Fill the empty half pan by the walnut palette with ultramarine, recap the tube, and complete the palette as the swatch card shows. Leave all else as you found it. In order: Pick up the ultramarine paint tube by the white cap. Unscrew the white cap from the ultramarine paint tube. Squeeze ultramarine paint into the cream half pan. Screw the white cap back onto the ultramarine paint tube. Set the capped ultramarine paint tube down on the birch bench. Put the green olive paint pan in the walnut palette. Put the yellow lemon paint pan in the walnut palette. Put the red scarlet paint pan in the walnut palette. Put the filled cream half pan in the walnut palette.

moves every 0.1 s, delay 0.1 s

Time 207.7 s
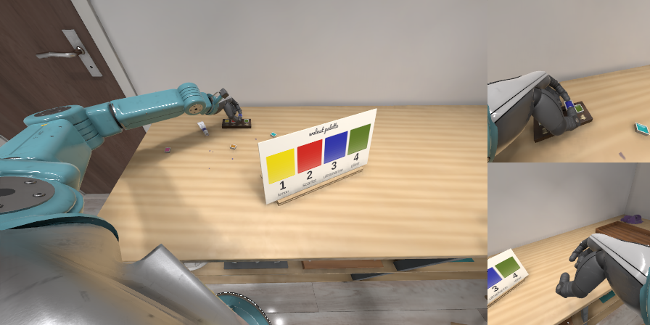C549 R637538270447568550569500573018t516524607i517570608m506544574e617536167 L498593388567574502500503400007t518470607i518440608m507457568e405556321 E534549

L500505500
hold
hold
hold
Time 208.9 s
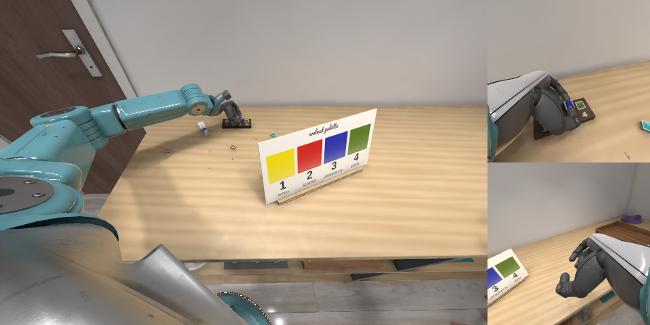C549 R637538270447568550569500573018t516524607i517570608m506544574e617536167 L497595388561579499501498400007t518470607i518440608m507457568e408556323 E534549

L500503500493499511500
L500502500495500508500e510496507
L500502500497500504500
L501502501
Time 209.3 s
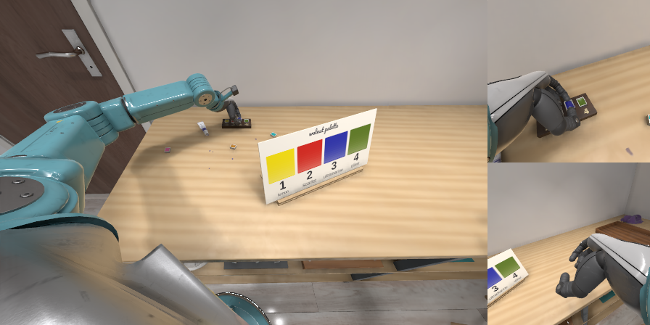C549 R637538270447568550569500573018t516524607i517570608m506544574e617536167 L497596388551586493503490401007t518470607i518440608m507457568e412555325 E534549

L501502502
L501502502
hold
L501502501
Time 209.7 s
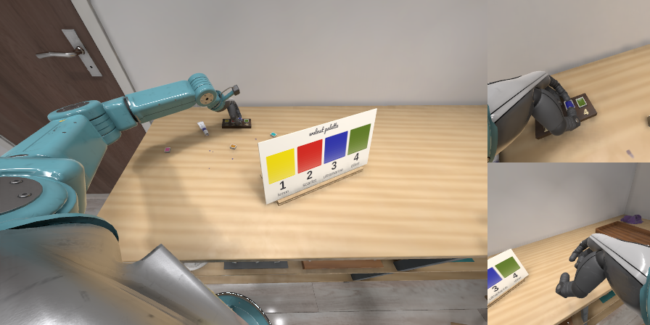C549 R637538269447568550569500573018t516524607i517570608m506544574e617536167 L497597389551586493503490401007t518470607i518440608m507457568e413555326 E534549

hold
L501502501
L500503501502500497500
L499503500504500494500
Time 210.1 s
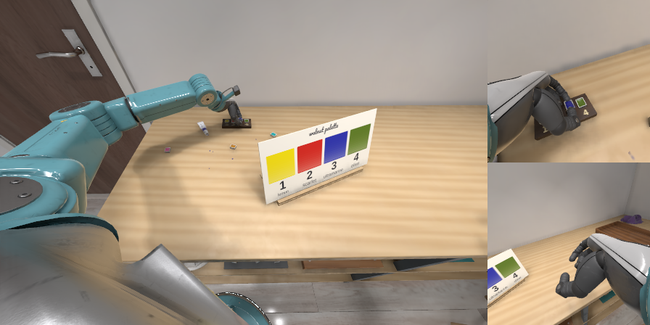C549 R637538270447568550569500573018t516524607i517570608m506544574e617536167 L498597389552585494503491400007t518470607i518440608m507457568e413556326 E534549

L499503500505500491500
L499503500505500490500
L498503499505500490500
L498503499504500491500t500498499
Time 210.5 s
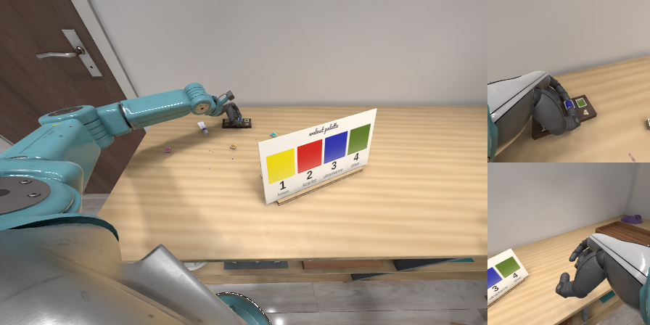C549 R637538270446568550569500573018t516524607i517570608m506544574e617536167 L498597389563577500502499400007t518470607i518440608m507457568e408557322 E534549

L499503499502500495500t500499499i500502499m500500501
Lt499500500i499498500m500500504
Lt499501500i499496500m500500506
Li499496500
